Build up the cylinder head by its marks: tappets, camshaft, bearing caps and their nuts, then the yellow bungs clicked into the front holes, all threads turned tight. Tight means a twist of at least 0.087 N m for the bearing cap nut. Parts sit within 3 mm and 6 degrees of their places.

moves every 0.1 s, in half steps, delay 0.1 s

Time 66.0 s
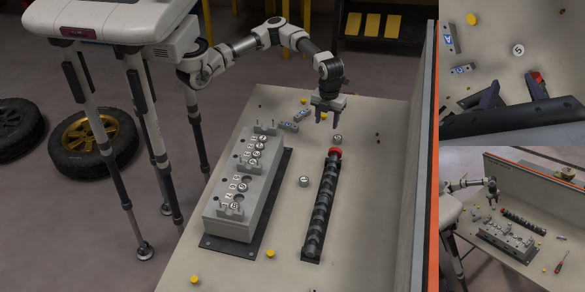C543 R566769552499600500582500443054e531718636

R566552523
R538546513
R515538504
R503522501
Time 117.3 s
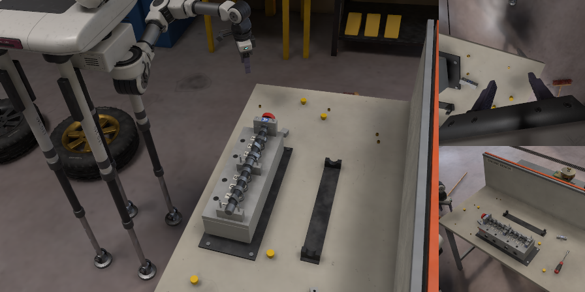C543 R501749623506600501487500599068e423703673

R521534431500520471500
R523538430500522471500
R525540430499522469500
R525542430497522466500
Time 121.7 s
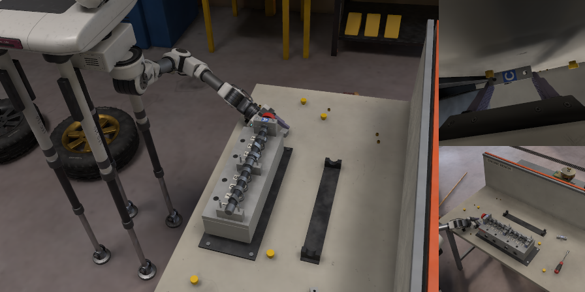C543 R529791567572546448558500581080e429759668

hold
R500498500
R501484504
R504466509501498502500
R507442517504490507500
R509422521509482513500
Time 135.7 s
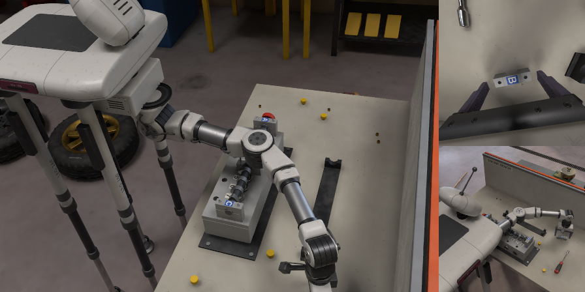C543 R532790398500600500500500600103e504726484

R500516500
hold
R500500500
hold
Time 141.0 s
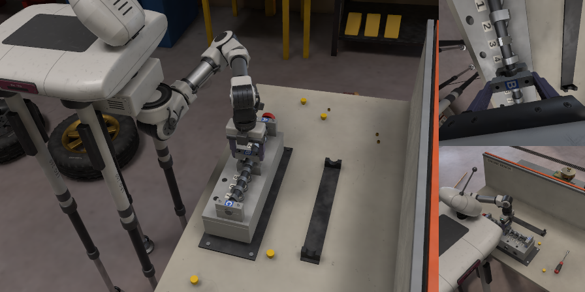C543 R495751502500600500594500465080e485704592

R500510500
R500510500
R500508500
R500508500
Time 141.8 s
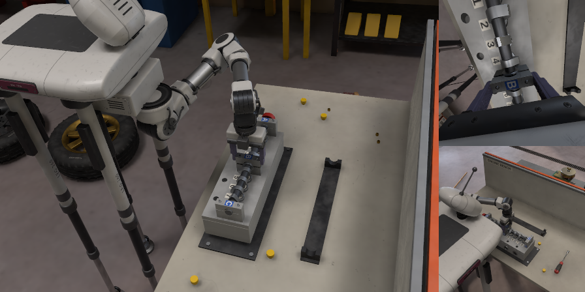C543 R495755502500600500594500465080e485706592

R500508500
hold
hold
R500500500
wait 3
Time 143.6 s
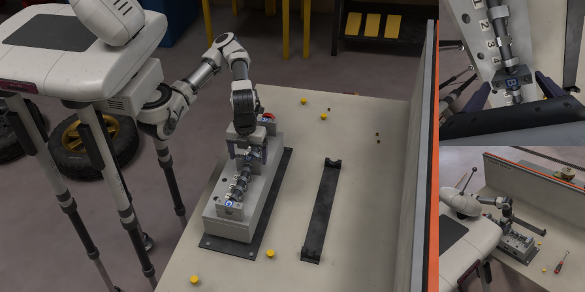C543 R495754502501600500594499465095e485705592

R500458500501500502500
R500472500
hold
hold
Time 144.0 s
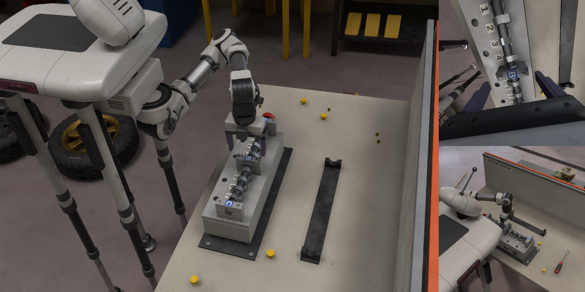C543 R495745502500600500594500465095e485701591

hold
B500501500
B502505500
B504513500
B505521500
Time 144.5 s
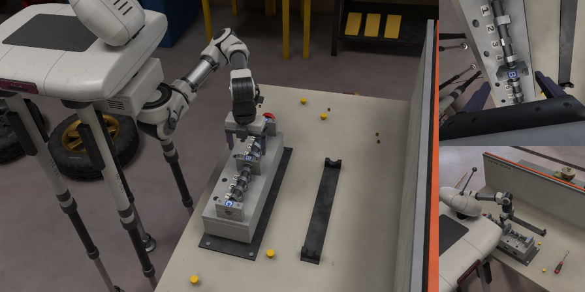C543 R495744502500600500594500466095e485701592

B507527500
B509532500
B510536500
B510539499
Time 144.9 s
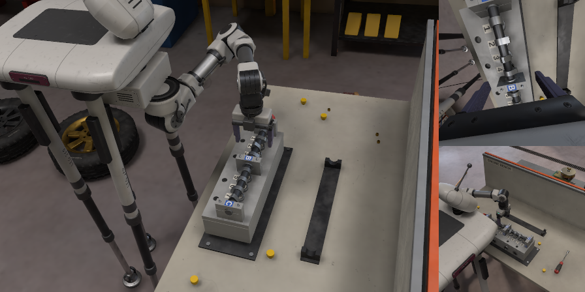C543 R502744511500600500594500466095e491701601

B511540499
B511539500
B510537500
B509534500
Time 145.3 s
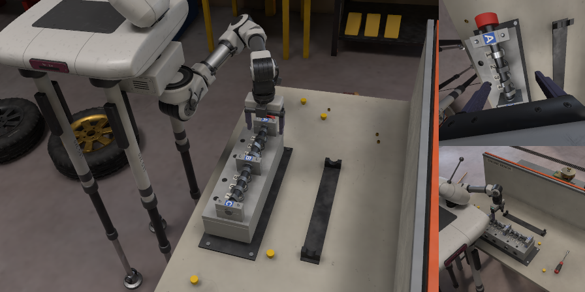C543 R510744524500600500594500465095e502701615

B508530500
B507524500
B505517500
B502509500
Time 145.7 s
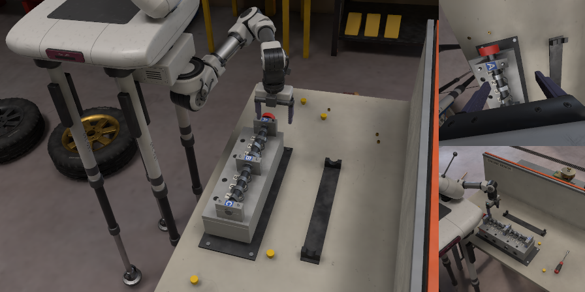C543 R520744537500600500594500465095e510701626

hold
hold
hold
hold
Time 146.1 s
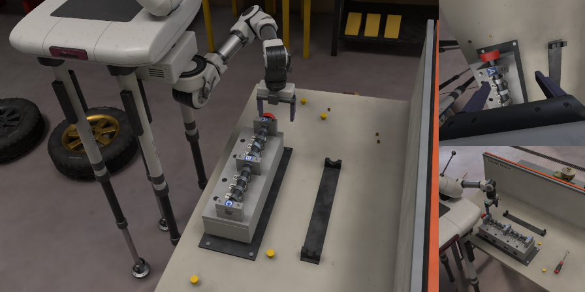C543 R521744539500600500594500465095e511701628

hold
hold
R517502503500498500460
R536504507500498500460
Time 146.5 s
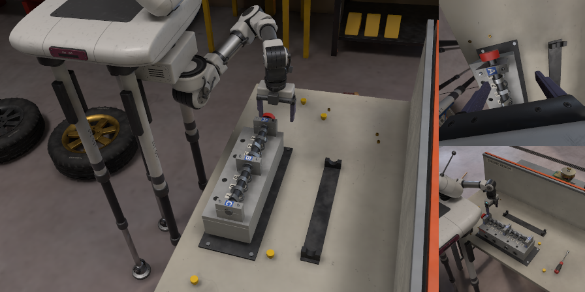C543 R521744539500600500594500465095e511701628

R560506515500496500460
R580510519500494500460
R593522520500494500460
R597534522500494500471
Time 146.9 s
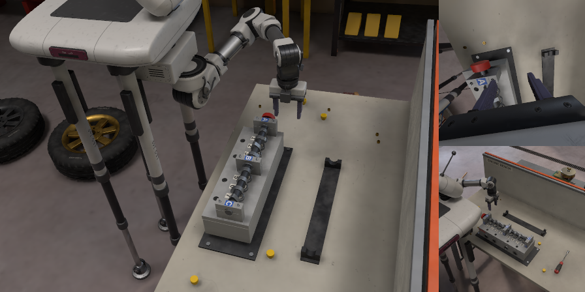C543 R533746542500600500595500468057e511704628

R597540522500492500500
R597542522501492497500
R597544522501492497500
R595546520502494499500
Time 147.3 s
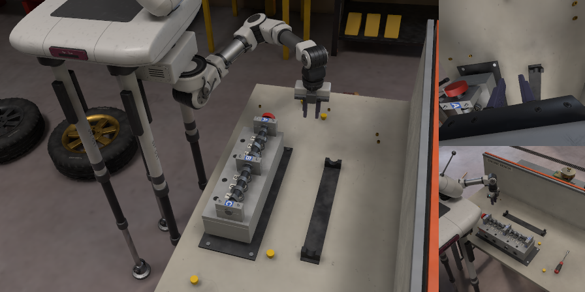C543 R554753547499600500596501474028e514710627

R597546519500494500500
R597546519499492498500
R597544522501492497500
R595544520501492497500
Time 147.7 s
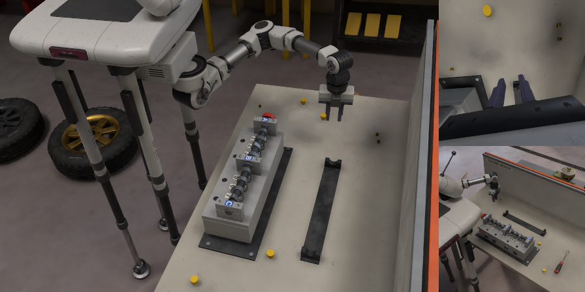C543 R574763551499600500598501479028e519715623

R597546519499492498500
R598546521499494498500
R597546519501494497500
R595544520502492499500
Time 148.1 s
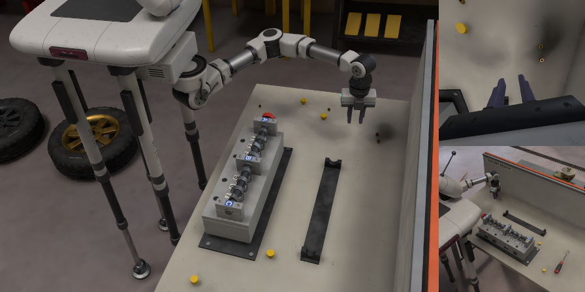C543 R595773556499600499599501484028e526720616

R592544518502492499500
R583546517501494497500
R554544509
R524538503499498498500
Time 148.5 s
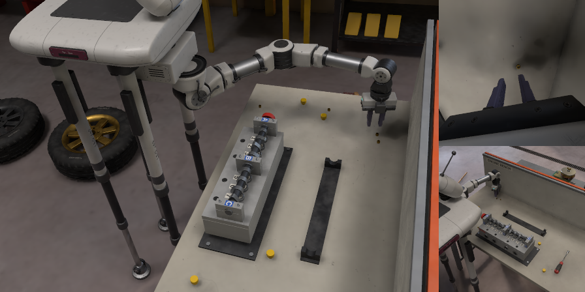C543 R614782561499600500599501490028e533725603

R507526500
R503514501
hold
hold
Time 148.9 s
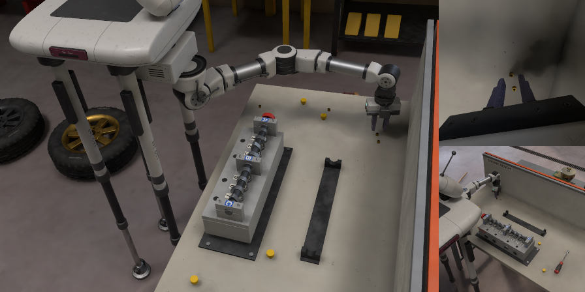C543 R617788562500600500600500490028e535728600

hold
hold
R500508500500478500500
R500516500502456499500
R498520501502450499500
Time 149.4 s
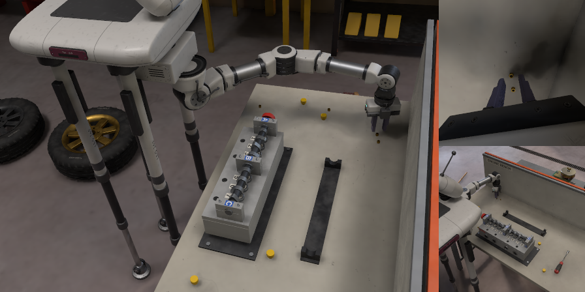C543 R617789562500600500600500501028e535728600

R498520501500454500500
R499520503500470500500
R501520502
R500512500
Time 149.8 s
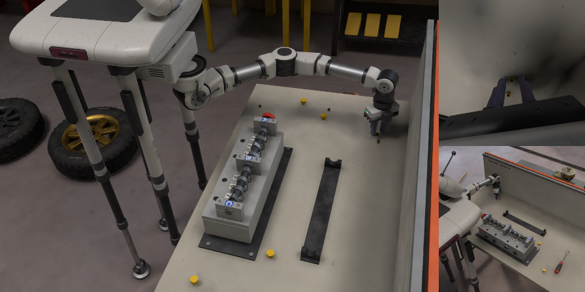C543 R617794562500600500596500528028e534730601

hold
hold
hold
R500500500500500500472
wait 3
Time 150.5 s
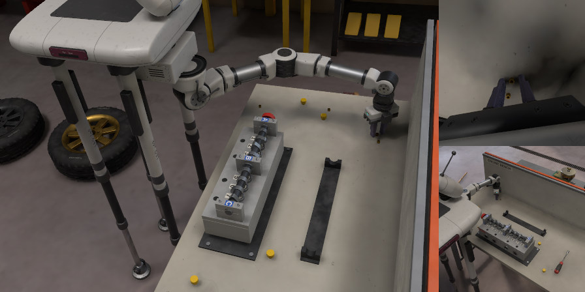C543 R617795562500600500596500528028e534731601

hold
hold
hold
hold
R500492500
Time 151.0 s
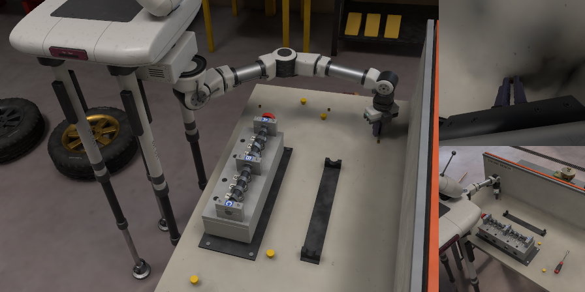C543 R617795562500600500596500528009e534731601

R500474500
R486460490500494500500
R463454470500486500500
R439456452500478500500
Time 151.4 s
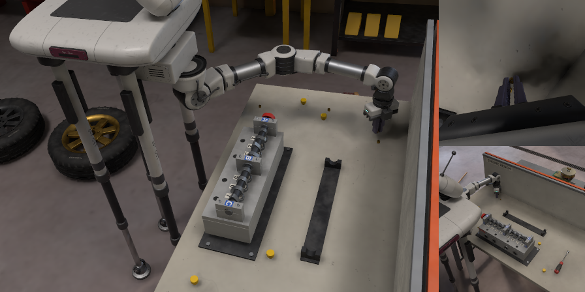C543 R615789561501600500595499531009e534729602

R424462440499476503500
R418468435499474503500
R417472433500474500500e491492518
R415472434500474500500e493488512
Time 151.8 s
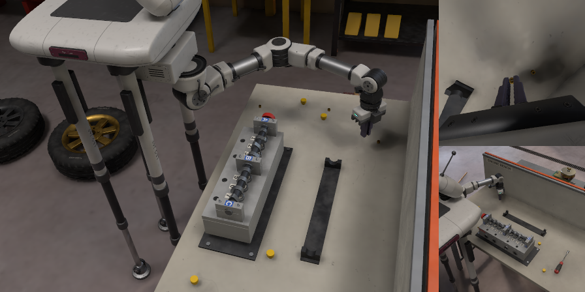C543 R601782549500600500589500546009e531724608

R417472433498474501500e496484505
R417472433499474503500e499482498
R417470433501474502500e503482491
R415470434501474502500
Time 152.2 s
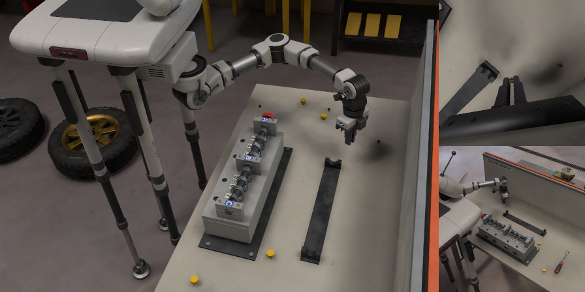C543 R581775533500600500577500564009e530721609

R417470433500474500500
R417472433498474501500
R417472433498474501500
R417472433500474500500
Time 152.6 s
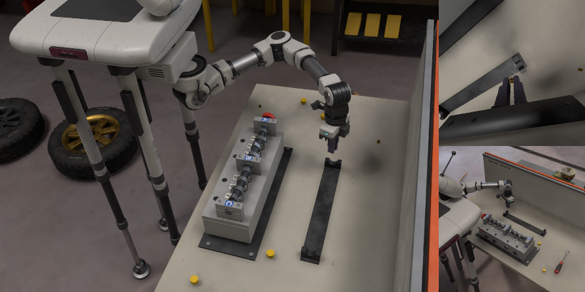C543 R565770520500600500565500576009e532716605

R417472433501474502500
R417470433501474502500
R418472435500474500500
R416472436500474500500
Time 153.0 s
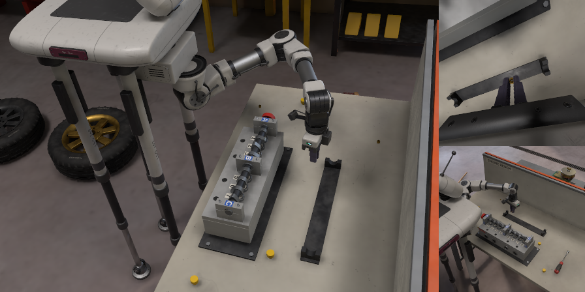C543 R545763504500600501547499588009e535710595

R415472434498474501500e510476436
R417470433498474501500e508476432
R418472435500474500500
R418472435500474500500
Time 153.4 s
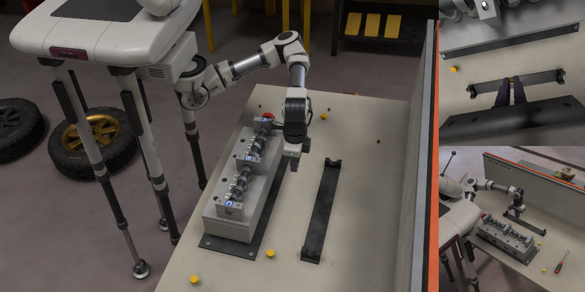C543 R527757489500600500530500595009e537704582

R417472433500474500500
R417470433500474500500
R417472433500474500500e492486412
R417472433498474501500e494506408
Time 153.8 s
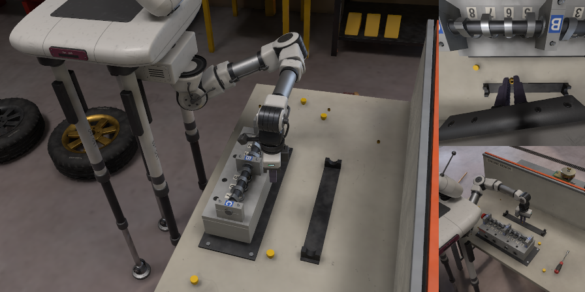C543 R510750475501600501511499599009e536696564

R417472433498474501500e484496407
R418474435500476500500e472480411
R419474436500476500500e472498408
R437488449500480500500e479512425
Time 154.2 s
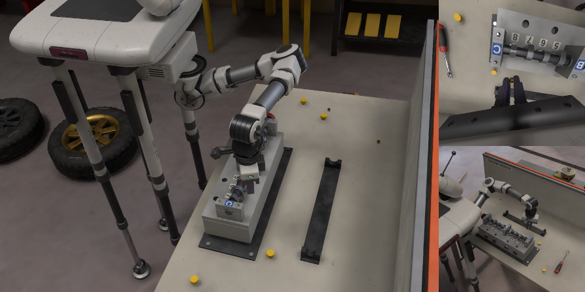C543 R494745462500600500494500600009e532694544

R464514471500486500500e488512457
R485526488e497510485
R496520498498498501500e502510496
R500510500
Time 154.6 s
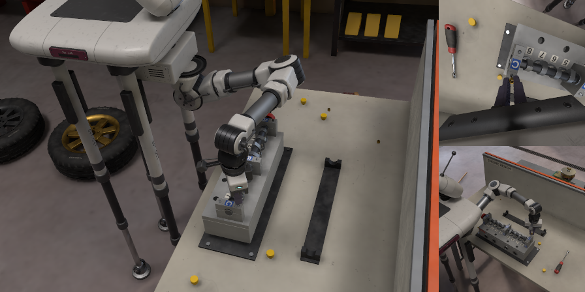C543 R484747455500600500484500599009e530696533

hold
R500500500
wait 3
R500502500
R498504501
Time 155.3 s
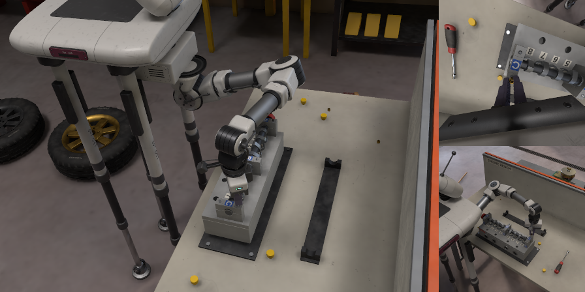C543 R485747455500600500484500599009e530697534

R498508501
R500508500
R500508500
R499508498
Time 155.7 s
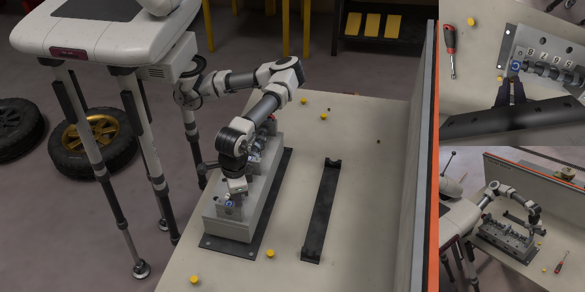C543 R484749455500600500484500599009e530698533

R500508500
R500504500
hold
hold
R500502500500544500500
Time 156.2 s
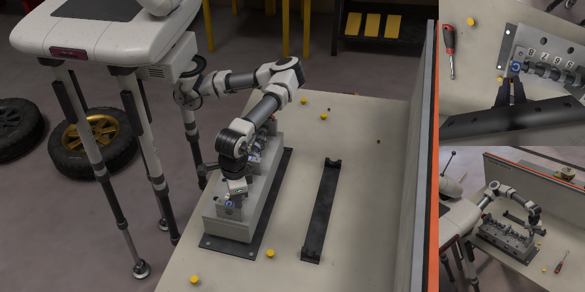C543 R484750455500600500484500599009e530698533

R500502500500588500500
R500502500500606500500
R500502500500608500500
R500502500500610500500e507534493
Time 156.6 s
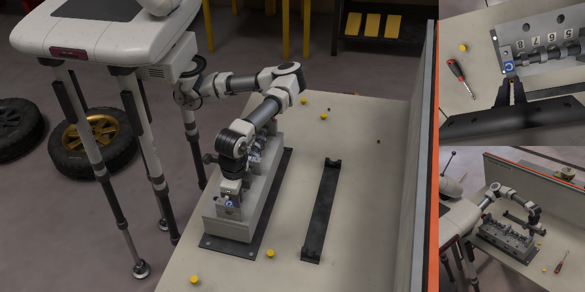C543 R484750455500600500543500590009e531702532

R501502502500610500500
R501502502501610502500e502506499
R501502502501610502500
R501502502500608500500
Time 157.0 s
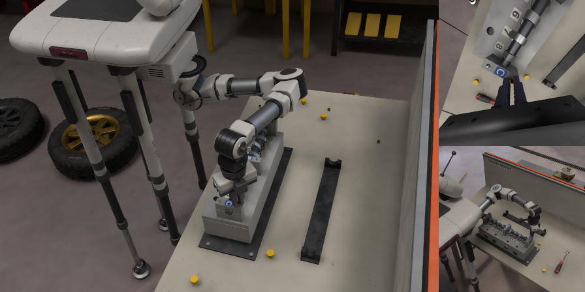C543 R484750455500600500591500541009e532706531

R501502502500608500500e500502500
R501502502501610502500e498488504
R503502501501610502500
R503502501501610502500e500500500
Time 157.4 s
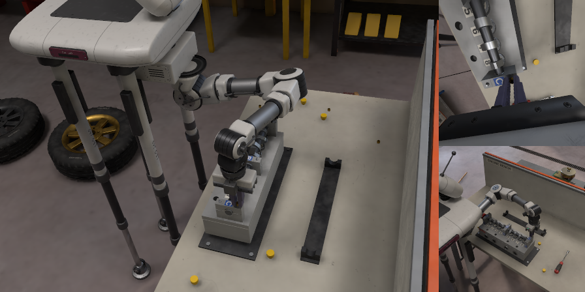C543 R484750455500600500593500463009e532706531

R503502501500608500500e500498500
R502502499500608500500
R502502499500608500500e502510499
R502502499500610500500e499492503
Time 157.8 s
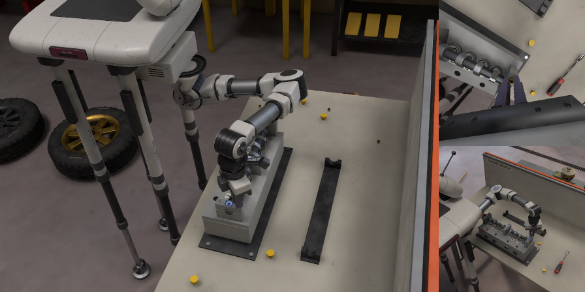C543 R484750455500600500529500404009e532707531

R502502499500610500500
R502502499500608500500e502508499
R502502499501608502500e499494503
R502502499501608502500
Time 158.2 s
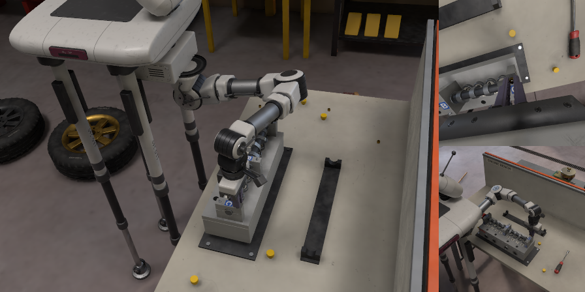C543 R484750455500600500451500413009e532708531

R502502499500608500500e501506497
R502502499500608500500e498492501
R502504499500608500500
R502504499500608500500
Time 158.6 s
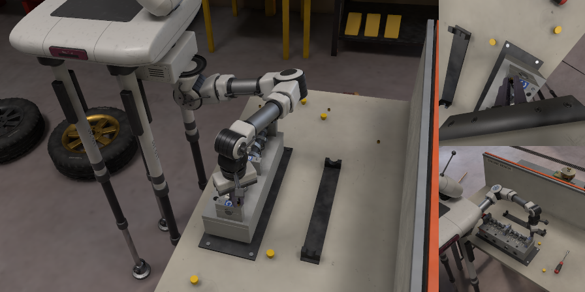C543 R484750455500600500403500474009e532707531

R500504500500602500510
R500504500498564501508
R500504500500524500500
hold
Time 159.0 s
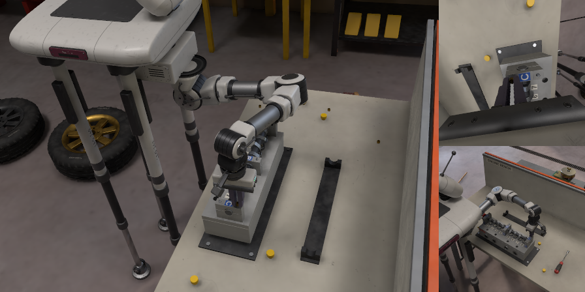C543 R484750455500600500405500532009e533710530

hold
hold
R500498500
hold
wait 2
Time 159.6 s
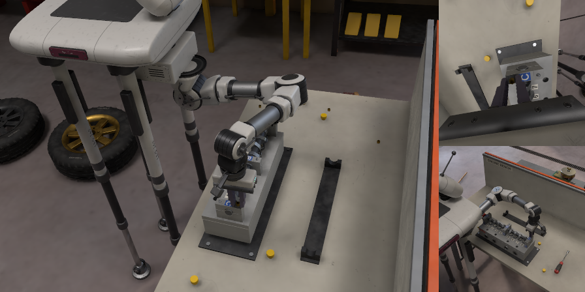C543 R484750455501600500405501532017e532711530

R500500500500456500500
R500500500500410500500
R500500500500392500500e496468508
R500500500500392500500
